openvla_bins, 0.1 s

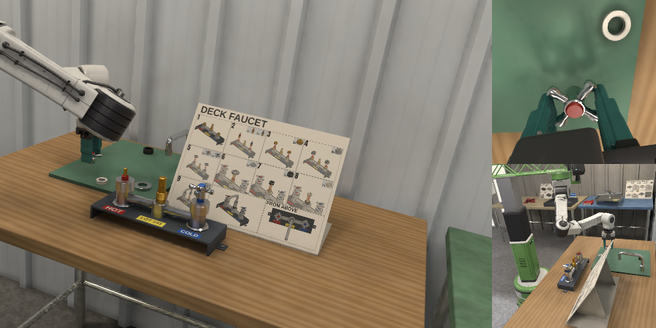R -447 -25 1423, -14 92 35, -19 33 -93, 44. Base. Camera 606, 14 -92 -35

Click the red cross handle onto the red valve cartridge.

143 123 114 130 120 125 93 128 128 128
